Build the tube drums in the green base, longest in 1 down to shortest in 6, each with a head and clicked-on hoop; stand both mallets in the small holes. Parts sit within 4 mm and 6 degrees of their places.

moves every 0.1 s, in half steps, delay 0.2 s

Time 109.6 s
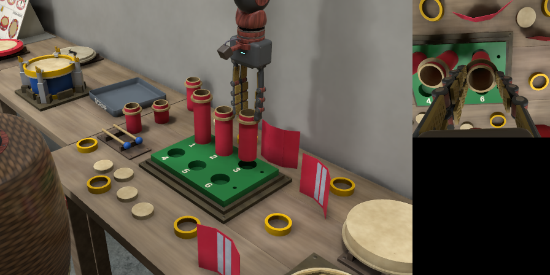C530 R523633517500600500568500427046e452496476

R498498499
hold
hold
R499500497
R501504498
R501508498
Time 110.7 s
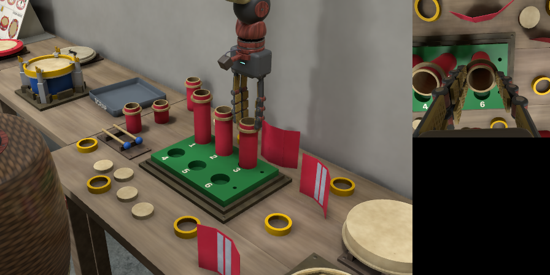C530 R523638517500600500568500427046e454499477

R498508499
R498508499
R499508497
R499508497
R499504497
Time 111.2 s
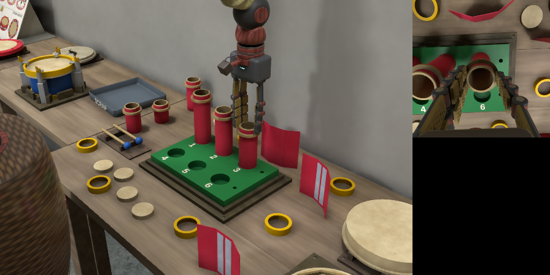C530 R523641517500600500568500427046e455501478

hold
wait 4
R497496497
hold
hold
hold
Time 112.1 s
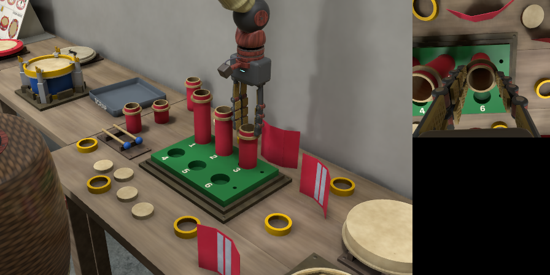C530 R523642517500600500568500427046e455501478

R498496499500500500514
hold
hold
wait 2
R499498497
hold
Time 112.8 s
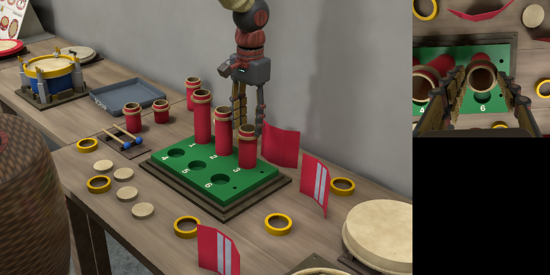C530 R523642517500600500568500427059e455501478

hold
R499496497
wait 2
R498482499500500500505
R496464505
R490436524
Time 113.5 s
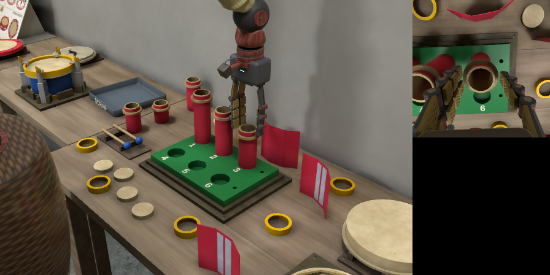C530 R523642517500600500568500427060e455501478

R481422544501500498500
R470426574
R461448594
R458470608500500500500
R459486611
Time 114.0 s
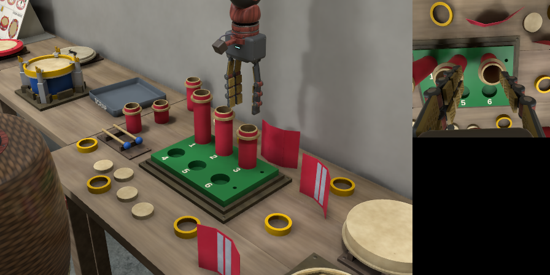C530 R519627528501600500568499427060e447494482

R459496611503500499500
R459502611
R458508608504500500500
R456512607
R458514608503500499500
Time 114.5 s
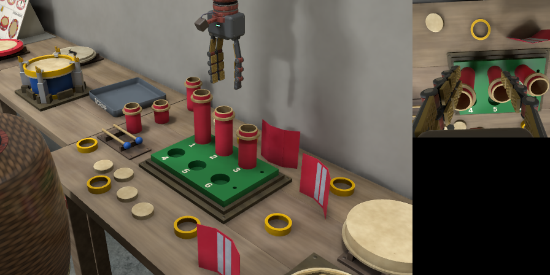C530 R508625556502600500568499427065e442499496

R459518609503500499500
R459522609
R460522607505500498500
R458522606
R458520606
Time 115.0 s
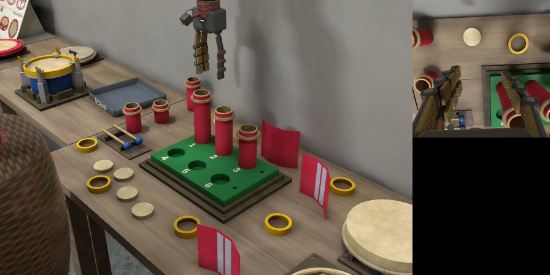C530 R497631585502600501568499426065e439511512

R458522606
R459526604503500499500
R464534593
R471538577
R483536545
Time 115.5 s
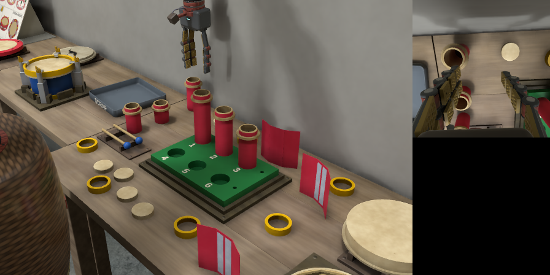C530 R487638612503600502568499426065e435530527

R492528518
R498512499
R498500495503500499500
hold
hold
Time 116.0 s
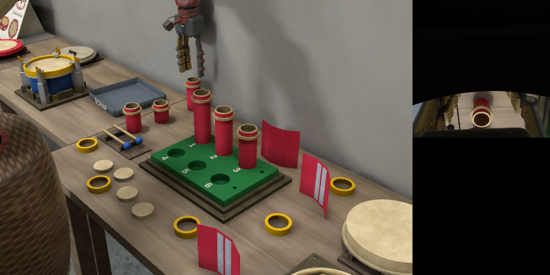C530 R484645621503600503568500426065e434539531

hold
R500502496
R498510495
R498520495
R498524495
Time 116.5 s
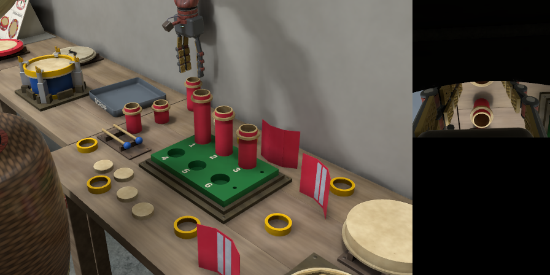C530 R484646621504600503568500426065e434540531

R498522495
R500512496503500499477
R497504497
R498498495
hold
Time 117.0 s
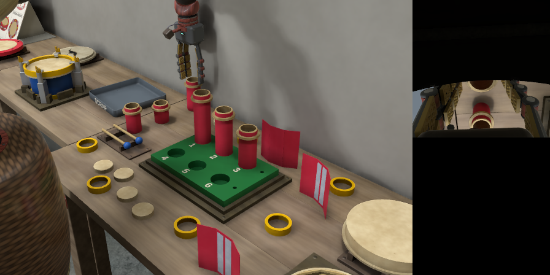C530 R484652621504600504568500426065e434542531

hold
hold
hold
hold
R498496495500500500495
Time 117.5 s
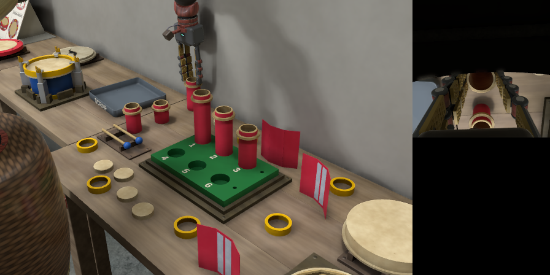C530 R484652621504600504568500426046e434542531

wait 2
R498484490
R494472480
R488458453
R480456421
R475460397
R473470386
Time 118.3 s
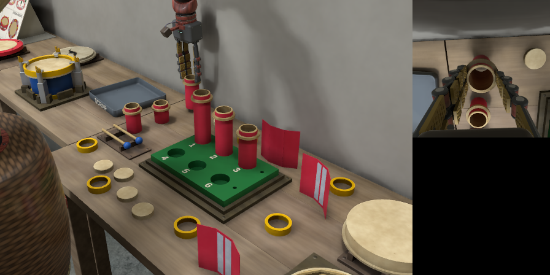C530 R482646613504600504568500426046e432528526

R475480382
R478482384
R479482386
R482480385
R484480382
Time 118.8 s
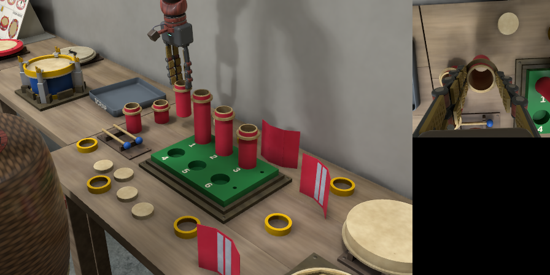C530 R476641585504600505568501426046e429505511

R486480381
R490480382
R494478384
R498480384
R502484385
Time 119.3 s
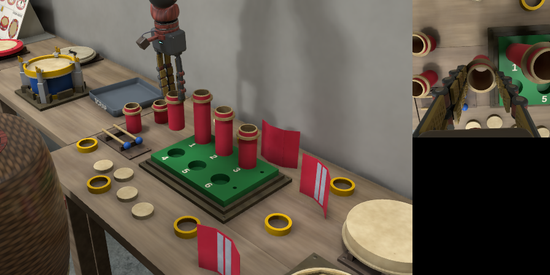C530 R473637556504600505568501426046e426491495

R504496395
R505510413
R504522445
R502522475
R501516494
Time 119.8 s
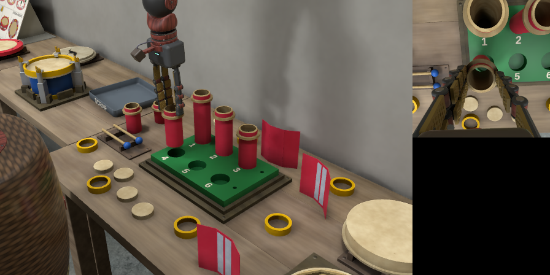C530 R474637533504600505568501426046e427485483

Re514496517
hold
hold
R499496493
R500498496
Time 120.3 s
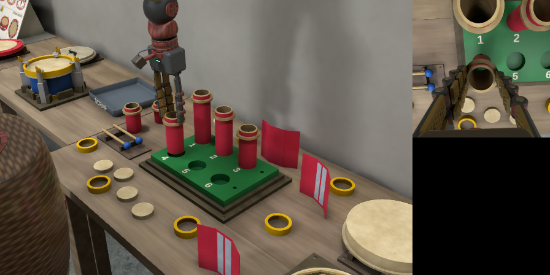C530 R474640533504600504568500426046e428486485

R499504497
R500508500
R499510497
R501508498
R500508496
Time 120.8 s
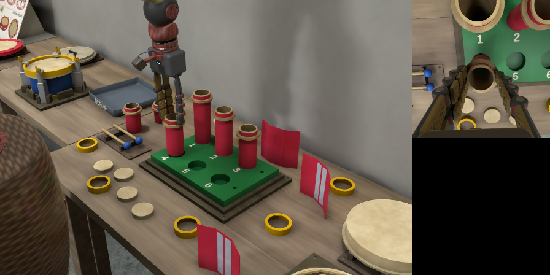C530 R474642533504600504568500426046e429487485

R499508497
R499510497
R499510497
R499508497
R499508497
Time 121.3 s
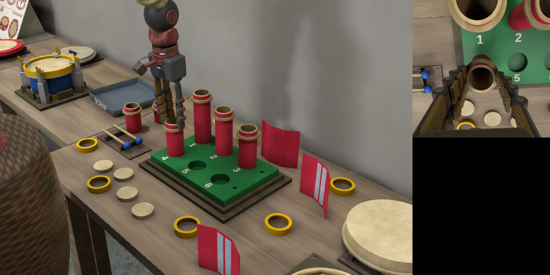C530 R474645532504600504568500426046e430488486

R499508497
hold
hold
hold
R500496496500500500514
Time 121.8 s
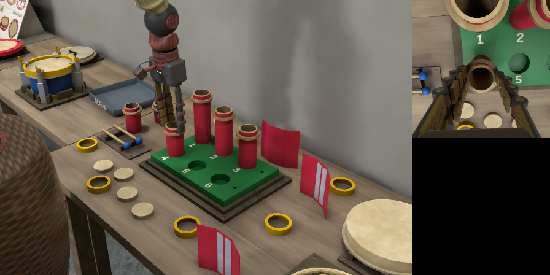C530 R474647532504600504568500426046e431490487

hold
hold
hold
hold
hold
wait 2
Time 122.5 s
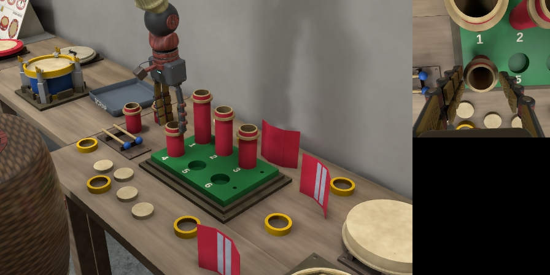C530 R474647532504600504568500426060e431490487

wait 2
R497484501500500500505
R492470508
R476456531
R456454555
R442464577499498502500
R436480588498498504500
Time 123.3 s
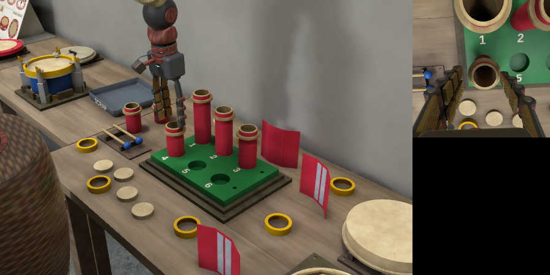C530 R471641536504600504568500426061e426486488

R433494593498500504500
R433500593498502504500
R432502591
R433504589500500504500
R433512589
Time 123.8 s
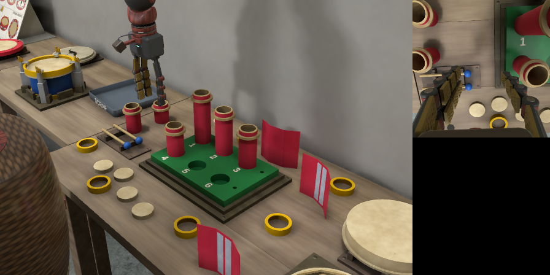C530 R455639559503600501568499426065e418490500

R435522585498500504500
R445538572
R458546556
R477544529
R491530511
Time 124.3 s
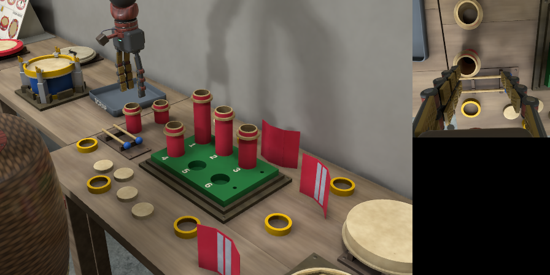C530 R440643579501600499568499426065e413497512

R499514497
hold
hold
hold
hold
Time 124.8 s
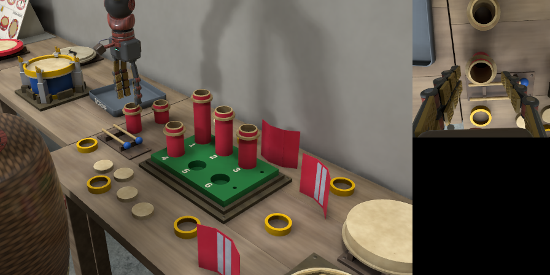C530 R437651584500600500568500426065e412503517

R501502498
R499510497
R500520496
R500526496
R500522496
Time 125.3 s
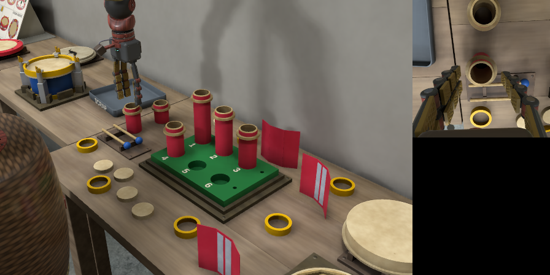C530 R437653584500600500568500426065e412505518

R499514497500500500477
hold
R499500497
hold
hold
